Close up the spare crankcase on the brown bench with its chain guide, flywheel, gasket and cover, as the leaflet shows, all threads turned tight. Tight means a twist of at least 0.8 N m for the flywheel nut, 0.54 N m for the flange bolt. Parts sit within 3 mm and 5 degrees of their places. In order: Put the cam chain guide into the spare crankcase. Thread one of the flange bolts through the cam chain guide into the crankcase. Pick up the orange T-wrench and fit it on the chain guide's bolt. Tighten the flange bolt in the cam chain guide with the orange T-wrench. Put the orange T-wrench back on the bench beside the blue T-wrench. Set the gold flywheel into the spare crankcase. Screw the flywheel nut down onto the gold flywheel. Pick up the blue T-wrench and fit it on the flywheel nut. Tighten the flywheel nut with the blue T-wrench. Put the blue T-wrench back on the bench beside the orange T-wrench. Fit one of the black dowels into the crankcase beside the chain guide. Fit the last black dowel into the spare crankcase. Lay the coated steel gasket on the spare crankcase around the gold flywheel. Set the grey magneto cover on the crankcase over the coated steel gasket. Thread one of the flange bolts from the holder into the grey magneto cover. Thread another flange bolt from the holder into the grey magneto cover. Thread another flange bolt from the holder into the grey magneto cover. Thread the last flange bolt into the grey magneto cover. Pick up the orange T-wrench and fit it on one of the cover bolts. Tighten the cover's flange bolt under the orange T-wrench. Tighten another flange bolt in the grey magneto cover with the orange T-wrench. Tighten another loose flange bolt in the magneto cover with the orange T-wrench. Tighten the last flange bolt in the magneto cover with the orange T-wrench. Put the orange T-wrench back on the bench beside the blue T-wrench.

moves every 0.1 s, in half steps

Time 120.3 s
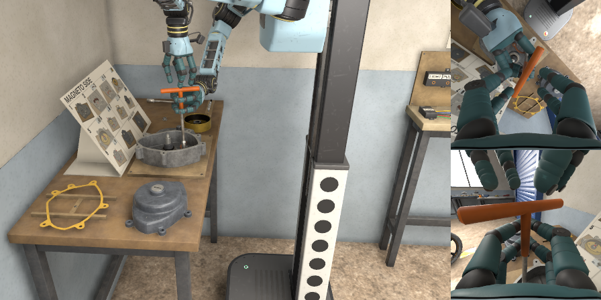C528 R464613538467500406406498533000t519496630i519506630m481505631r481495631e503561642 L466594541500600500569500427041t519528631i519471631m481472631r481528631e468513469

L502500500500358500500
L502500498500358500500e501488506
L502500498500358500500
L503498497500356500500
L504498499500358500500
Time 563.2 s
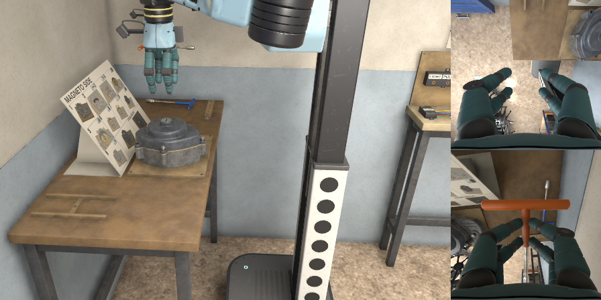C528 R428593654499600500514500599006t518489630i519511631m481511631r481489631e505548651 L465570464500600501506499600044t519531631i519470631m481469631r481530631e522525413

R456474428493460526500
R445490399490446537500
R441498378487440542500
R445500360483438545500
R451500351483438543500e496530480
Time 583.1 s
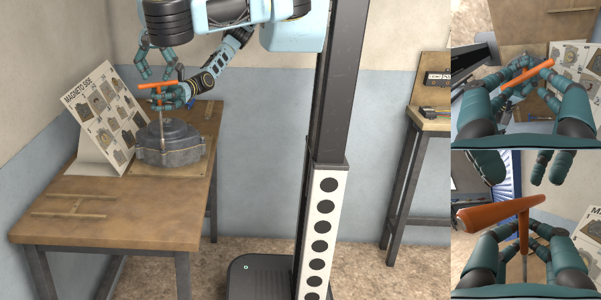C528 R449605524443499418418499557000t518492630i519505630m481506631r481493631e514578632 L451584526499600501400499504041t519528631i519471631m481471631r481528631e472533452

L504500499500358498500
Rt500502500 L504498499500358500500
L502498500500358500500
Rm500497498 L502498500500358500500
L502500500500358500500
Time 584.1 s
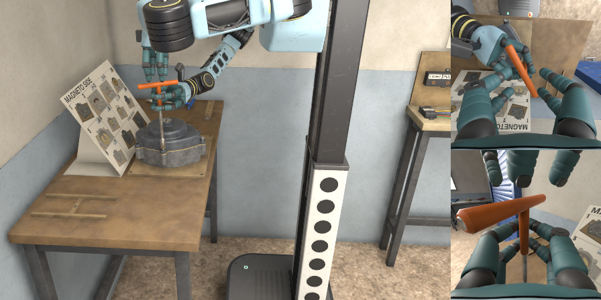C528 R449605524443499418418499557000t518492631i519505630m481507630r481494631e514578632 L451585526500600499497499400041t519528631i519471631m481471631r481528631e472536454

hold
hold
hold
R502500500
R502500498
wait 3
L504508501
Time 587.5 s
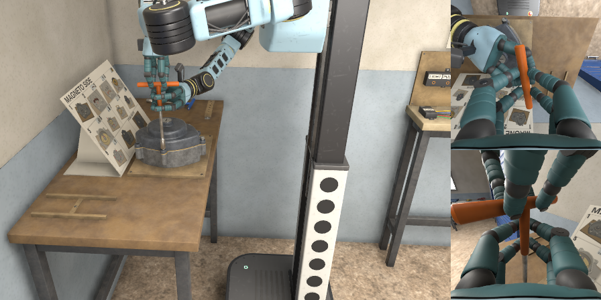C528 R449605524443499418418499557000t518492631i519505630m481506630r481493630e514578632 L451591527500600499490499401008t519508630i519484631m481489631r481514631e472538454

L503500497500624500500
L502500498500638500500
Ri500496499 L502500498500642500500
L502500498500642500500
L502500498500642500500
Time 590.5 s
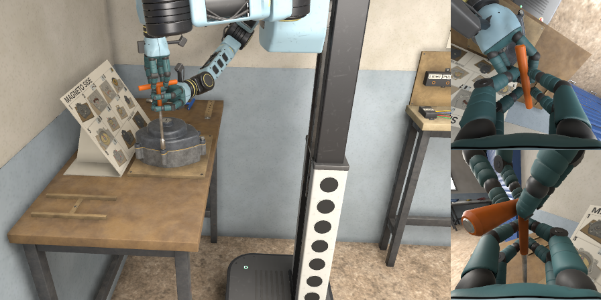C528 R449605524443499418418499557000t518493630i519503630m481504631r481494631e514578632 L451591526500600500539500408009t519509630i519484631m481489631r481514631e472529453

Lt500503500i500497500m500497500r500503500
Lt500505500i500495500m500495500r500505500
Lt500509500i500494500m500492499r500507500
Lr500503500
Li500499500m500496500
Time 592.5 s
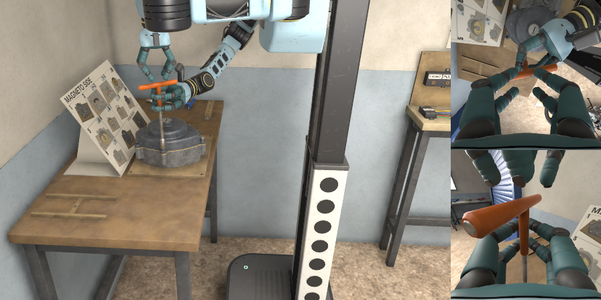C528 R449605524443499418418499557000t518491630i519505630m481506630r481493631e514578632 L451585526501600500593499538023t519520631i519480631m481480631r481520631e472527452

L502500500500366500500
L502498500500366500500e500496500
Rr500504498 L504498501500366500500
Rm500497499 L504498501500368500500
L504500501500368500500
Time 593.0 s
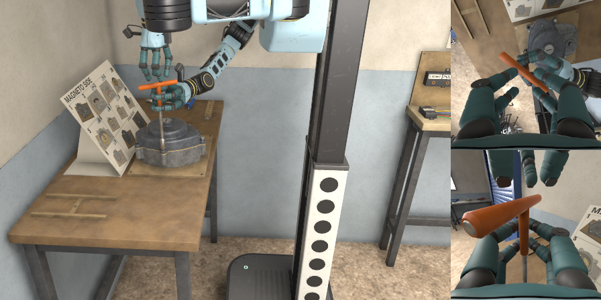C528 R448605524443499418418499557000t518491630i519505630m481506630r481493631e514578632 L451585526501600501520499598023t519520631i519480631m481480631r481520631e472527452

L502500500498374500500
Rm500497498 L502500500498410500500
Rr500503498 L502498500500452500500
hold
L502498500500496500500
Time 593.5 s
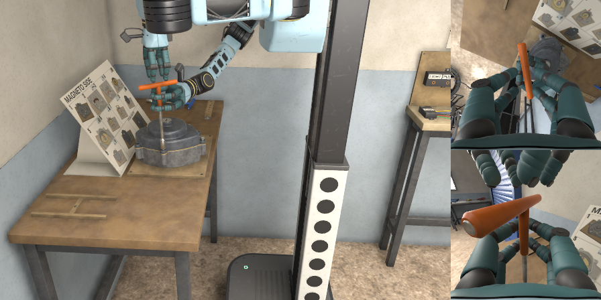C528 R448605524443499418418499557000t518491630i519505630m481506630r481493631e514578632 L451585526500600501462499593023t519520631i519480631m481480631r481520631e472528452

hold
Ri500496499
L502504502500490500500
L500514502500472502500
L498522502500466502500
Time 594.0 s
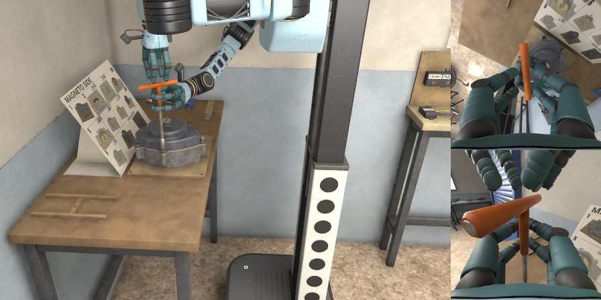C528 R449605524443499418418499557000t518491630i519504630m481506630r481493630e514578632 L451586526500600501454499589023t519520631i519480631m481480631r481520631e472528452

L500528500
L502526500
L502522500
L502514500t500496501i500506500m500505500r500495500
hold
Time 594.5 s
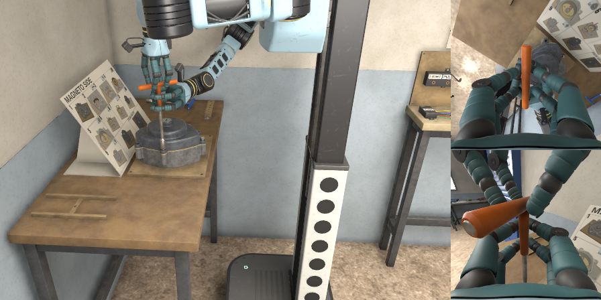C528 R448605524443499418418499557000t518491630i519504630m481506630r481493630e514578632 L451591526499600501447499585019t519518631i519483631m481482631r481518631e472531452

Lt500496500i500506500m500505500r500495500
Lt500494500i500506500m500505500r500495500
Lt500494500i500506500m500505500r500495500
Lt500499500i500501500m500505500r500499500
Lt500495497i500510495m500509496r500491496
Lt500489494i500519490m500517491r500482491
Lt500483492i500525486m500523487r500475487
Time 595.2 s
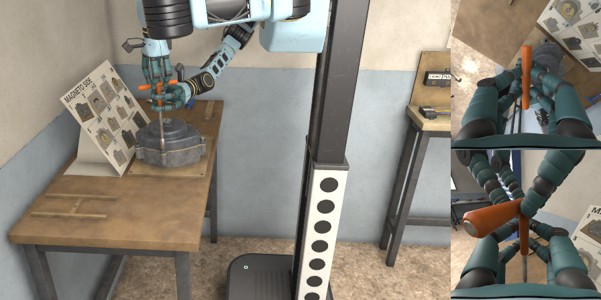C528 R449605524443499418418499557000t518491630i519504630m481506630r481493630e514578632 L451591526499600501447499585010t519514631i519488631m481487631r481513631e472531452

Lt500484493i500524488
L502498500500524500500i500523488m500522489
L504498499500568500500r500477488
L504500499500608500500
L504500499500632500500
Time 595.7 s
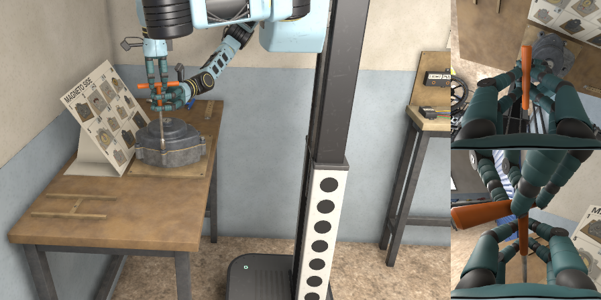C528 R448605524443499418418499557000t518491630i519504630m481506630r481493630e514578632 L451591526500600501485499599008t519513630i519488631m481488630r481513631e472531452

L504498499500638500500e498490502
L504498499500640500500
L504500499500642500500
Rt500508497i500489494m500489495r500512494 L503500497500642500500
Rt500514493i500481488m500480489r500521488 L503500497500642500500
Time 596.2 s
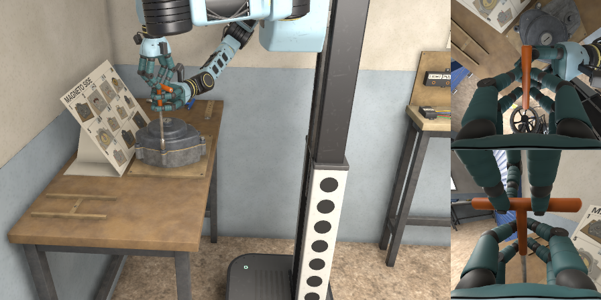C528 R448605524443499418418499557000t518492630i519504630m481505630r481493630e514578632 L451591526501600501578499563008t519513630i519488631m481488630r481513631e472529453

Rt500515492i500478486m500478487r500524486 L502500498500640500500
Rt500515493i500479487 L502500500500640500500
Rm500479488 L502500500498640500500
Rm500478488r500524487 L502500500498642500500
L502500498498642500500
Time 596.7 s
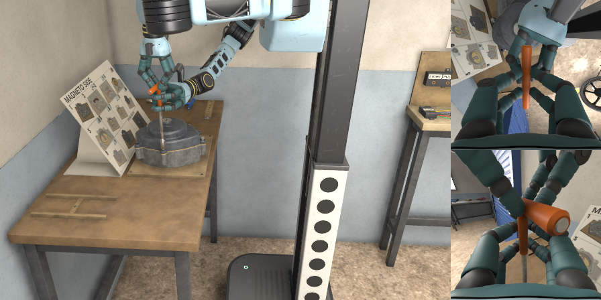C528 R448605524443499418418499557000t518493630i519503630m481504630r481494631e514578632 L451591526501600500594499466008t519513630i519488631m481488630r481513631e472529453

L502500498500642500500e498490502
Ri500478487m500477487r500525486 L503500497500642500500
L504500499498616500500
L502500500498572500500
L502498500t500493497i500512495m500511495r500488495
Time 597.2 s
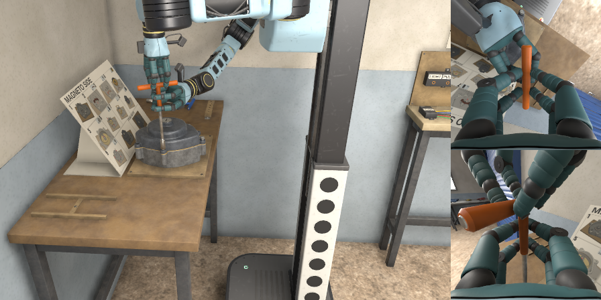C528 R449605524443499418418499557000t518493630i519503630m481504630r481494631e514578632 L451591526500600499539499408008t519513630i519488631m481488631r481513631e471527453

Lt500499500i500499500m500499500r500499500
Lt500502500i500498500m500498500r500502500
Lt500504500i500497500m500497500r500504500
L502500500500500500500t500511500i500490500m500490500r500511500
Lt500514501i500484500m500484500r500514500
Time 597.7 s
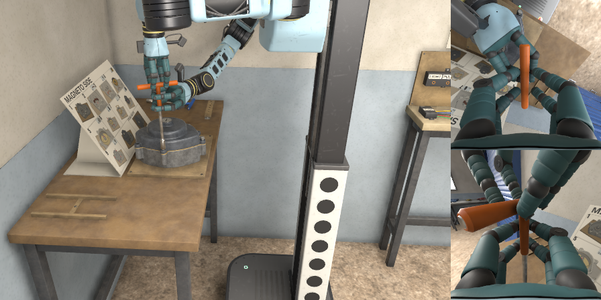C528 R448605524443499418418499557000t518493630i519503630m481504631r481494631e514578632 L451591526500600499537499407023t519520631i519481631m481481631r481519631e471527453

Lt500511500i500486499
Li500493500m500493500
hold
Li500501500
L504498499
L504496499
Rt500512494i500482490m500481489r500521488 L502484500
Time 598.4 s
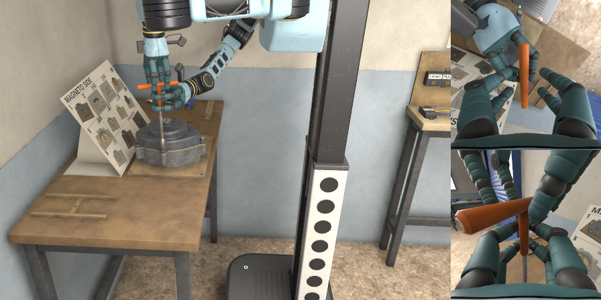C528 R448605524443499418418499557000t518493630i519503630m481504631r481494631e514578632 L451591526500600499537499407041t519528631i519471631m481471631r481528631e471527453

Rt500505498i500492496m500491495r500511494 L502464500
Rt500501500i500498499m500497499r500505498 L502458500500476500500
Rt500500499m500497498 L502468500500430500500
Rt500501499i500498498m500497498r500504497 L502484500500390500500
Rr500505497 L502494500500368500500
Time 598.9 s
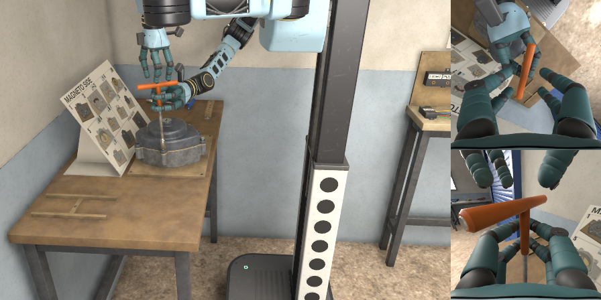C528 R449605524443499418418499557000t518491630i519504630m481506631r481493631e514578632 L451585526501600499564499424041t519528631i519471631m481471631r481528631e472525453

L502498500500360500500
Rr500504498 L502500500500358500500e502496502
Rm500497498 L502500500500356500500
L502498500500358500500
Ri500497499 L504498499500358500500
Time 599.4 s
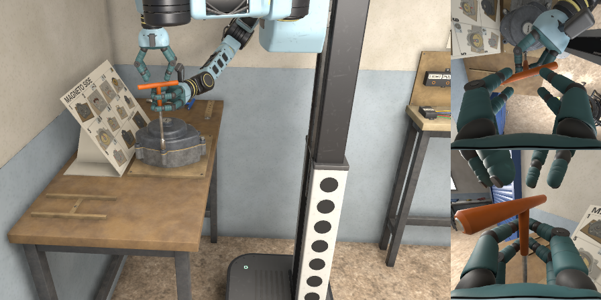C528 R449605524443499418418499557000t518491630i519505630m481506630r481493631e514578632 L451585526501600500599499517041t519528631i519471631m481471631r481528631e472525453

L504498499500358500500
L504500499500358500500
L502500500500358500500
L502500502500358500500
L502498502498356500500e498496502
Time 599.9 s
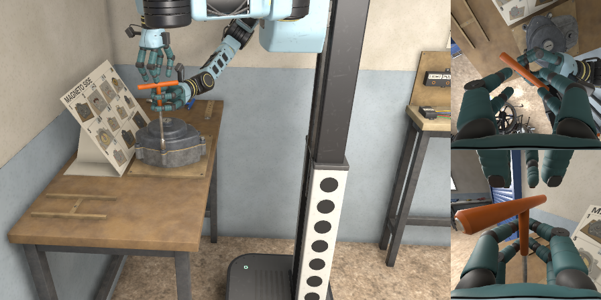C528 R448605524443499418418499557000t518491630i519505630m481506630r481493631e514578632 L451585526501600501535499594041t519528631i519471631m481471631r481528631e472526452

L504498501498356500500
L504498499500358500500
L504500499500358500500
L502500500500358500500
L502500500500358500500e497498505
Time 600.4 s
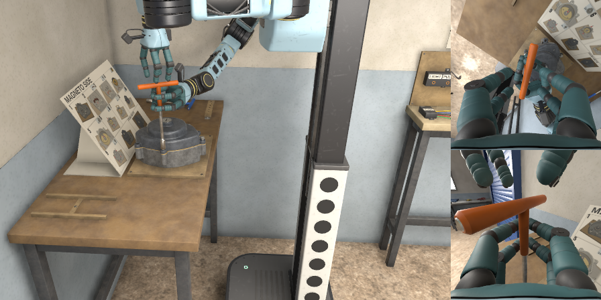C528 R448605524443499418418499557000t518491630i519505630m481506630r481493631e514578632 L451585526500600501445499584041t519528631i519471631m481471631r481528631e472525452

L502498500500358500500
Rm500497499 L502498502500358500500
L502498502500358500500
Rt500503500 L502500500500356500500
Ri500496499 L502500500500356500500e497500505
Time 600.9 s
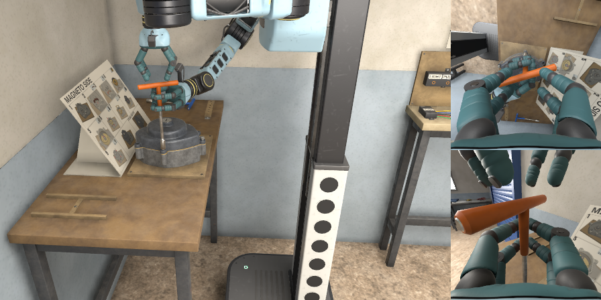C528 R448605524443499418418499557000t518491630i519505630m481506630r481493631e514578632 L451585526499600500401499484041t519528631i519471631m481471631r481528631e472525452

L504500499500358500500
L502498500500358500500
L504498499500358500500
L502498500500358500500e497500505
L502500502500382500500
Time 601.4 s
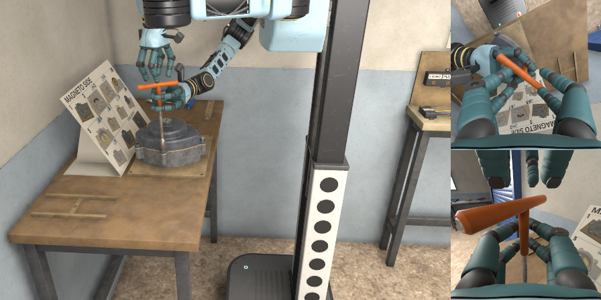C528 R449605524443499418418499557000t518492631i519505631m481506630r481493631e514578632 L451585526499600499455499411041t519528631i519471631m481471631r481528631e472525453

Ri500496498 L502500500500426500500
hold
hold
hold
Rt500502499
L502500502
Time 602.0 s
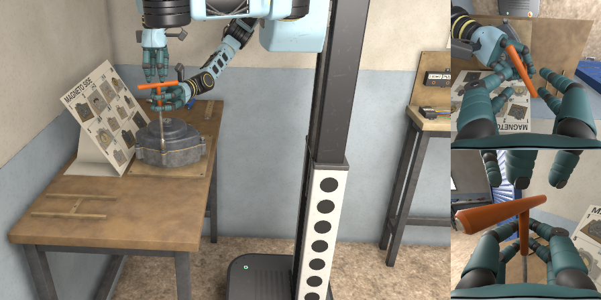C528 R449605524443499418418499557000t518492631i519505630m481506630r481493631e514578632 L451585526500600499496499400041t519528631i519471631m481471631r481528631e472525453

L505508503500502500500
L507518505
L507526505
L505528503
L502524502
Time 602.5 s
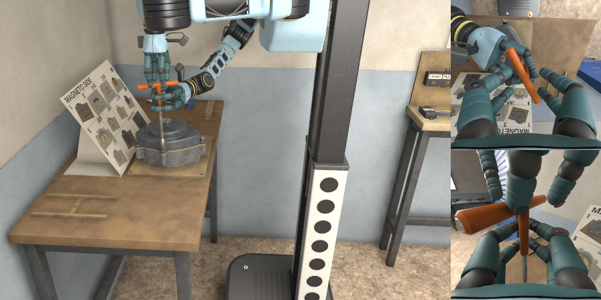C528 R448605524443499418418499557000t518492631i519505630m481506630r481493631e514578632 L452589527500600499495499400041t519528631i519471631m481471631r481528631e471527454

L502518500t500496500i500505500m500505500r500495500
Ri500497499
Lt500496500i500505500m500505500r500495500
Rt500501499 Lt500496500i500505500m500505500r500495500
Ri500497498 Lt500496500i500505500m500505500r500495500
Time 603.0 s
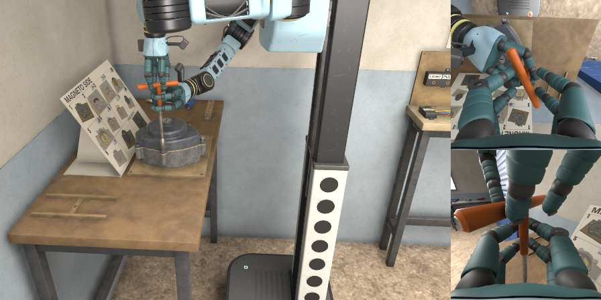C528 R449605524443499418418499557000t518492631i519505631m481506630r481493631e514578632 L452591527500600499495499400030t519523631i519477631m481477631r481523631e471528454

Lt500496500i500505500m500505500r500495500
Rr500503498 Lt500496501i500505500m500505500r500495500
Rt500502499 Lt500496501i500505500m500505500r500495500
Ri500497499 Lt499496500i500501500m500505500r500495500
Lt499494500m500505500r500494500
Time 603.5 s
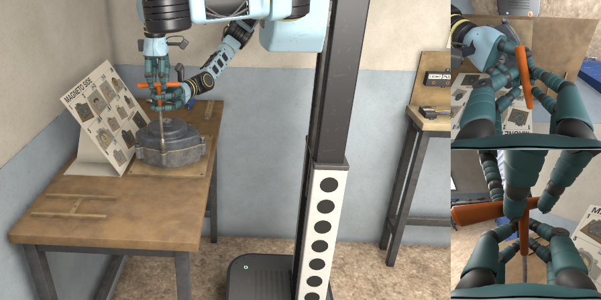C528 R448605524443499418418499557000t518492630i519505630m481506630r481493630e514578632 L452591527500600499495499400020t519517631i519482631m481484631r481517631e471528454

Lt500494500m500505500r500494500
Lt500495500m500505500r500500499
Lt500494500m500501500
Lt500494500
Rr500504499 Lt500497500m500499500
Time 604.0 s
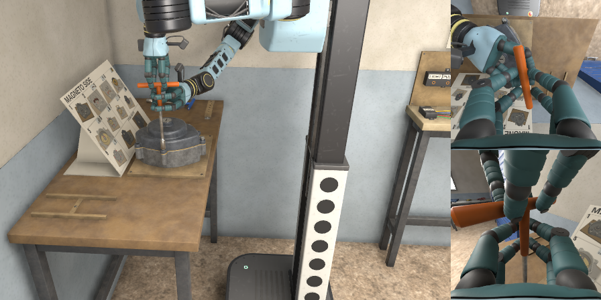C528 R449605524443499418418499557000t518492630i519505630m481506630r481493630e514578632 L452591527500600499495499400012t518509632i519480631m481487632r481516631e471528454

Lt500495497i500511497m500511496r500490497
Lt500490494i500520492m500521491r500482493
Lt500486492i500527488m500526486r500476489
L502500500500508500500i500524489m500524487
L504500499500548500500
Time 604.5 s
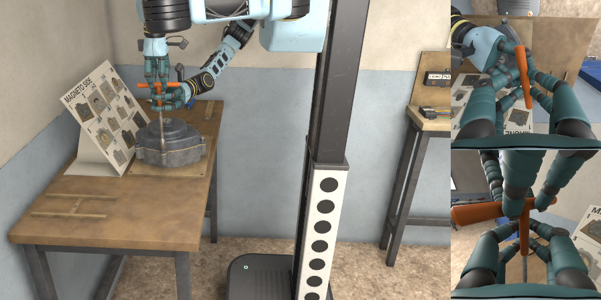C528 R448605524443499418418499557000t518492630i519505630m481506630r481493631e514578632 L451591527500600499492499400008t519508630i519484631m481489631r481513630e471528454

L504500499500592500500
Ri500496499 L502500500500624500500
L502500498500638500500e500492500
L502500498500642500500
L503500497500642500500
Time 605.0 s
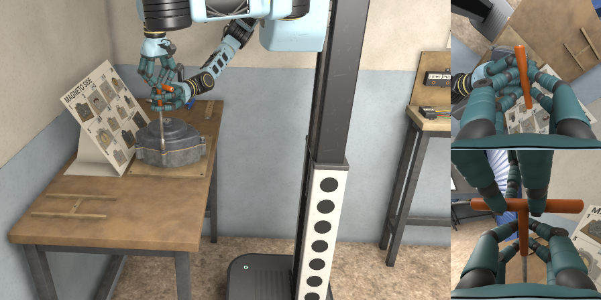C528 R448605524443499418418499557000t518491630i519504631m481506630r481493631e514578632 L451591526499600500417499445008t519508630i519484631m481489631r481513630e472527453

L503500497500642500500
L502500498500642500500
L502500498500644500500
L502500500498642500500
L502500500498642500500e498490500
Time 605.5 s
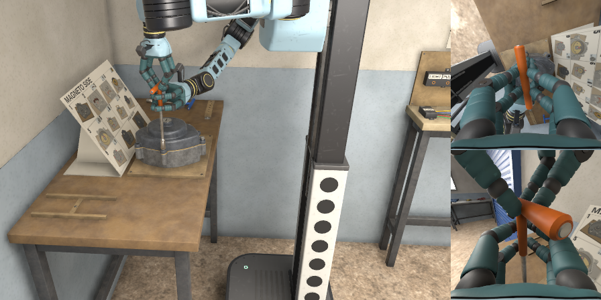C528 R448605524443499418418499557000t518491630i519504631m481506630r481493631e514578632 L451591526500600501410499544008t519508630i519484631m481489631r481513630e472527452

L502500500500642500500
L502500500500644500500
L502500500500644500500
Rt500508497i500489494m500489494r500513494 L502500500500642502500
Rt500514494i500481488m500480489r500521488 L504500499500642500500
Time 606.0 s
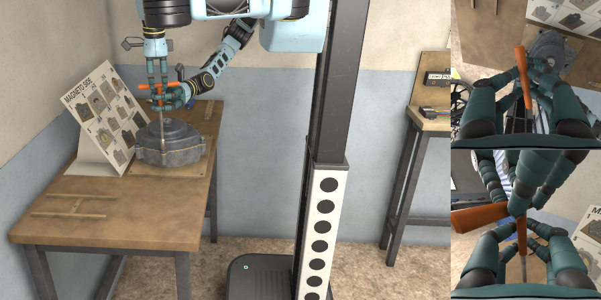C528 R449605524443499418418499557000t518492630i519504630m481505630r481494631e514578632 L451591526500600501494499600008t519508630i519484631m481489631r481513630e472526453

Rt500515492i500478486m500478487r500524486 L504500499500642500500
Ri500479487m500478488 L504500499500642500500
Rr500524486 L502500498500642500500e498494502
Rt501514493 L502500498500642500500
L502500498500644500500
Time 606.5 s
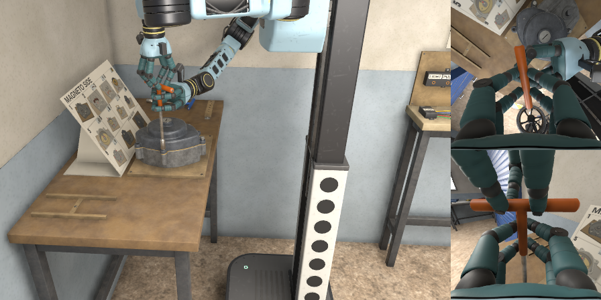C528 R448605524443499418418499557000t518493630i519503630m481504630r481494631e514578632 L451591526501600500583499556008t519508630i519484631m481489631r481513630e472525453

Rt500515493i500479487m500478487 L502500500500644500500
Rr500525486 L502500500500644500500
L502500500500642500500
L504500499500642500500
L504500499498642500500
